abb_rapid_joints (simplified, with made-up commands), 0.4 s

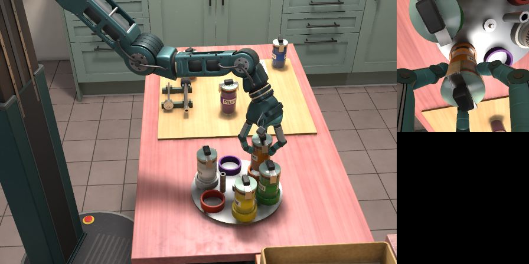R joints 2 38 61 -18 -64 -150, 645 -50 119, 0 1 -100, -88 48 1, 45, tips 0 -30 151, 27 16 151, -27 15 151. Torso joints 812. Base. Camera 721 -1075 962, -19 77 -61, 97 23 -2
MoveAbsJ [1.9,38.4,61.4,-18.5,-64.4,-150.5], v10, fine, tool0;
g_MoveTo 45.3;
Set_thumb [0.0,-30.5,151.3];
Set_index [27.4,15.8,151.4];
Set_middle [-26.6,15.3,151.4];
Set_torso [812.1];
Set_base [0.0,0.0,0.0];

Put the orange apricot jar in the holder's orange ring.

MoveAbsJ [2.0,38.2,56.4,-19.3,-59.4,-148.6], v80, fine, tool0;
g_MoveTo 30.5;
Set_thumb [0.0,-7.4,141.3];
Set_index [-3.2,-1.9,134.1];
Set_middle [3.3,-1.8,134.3];
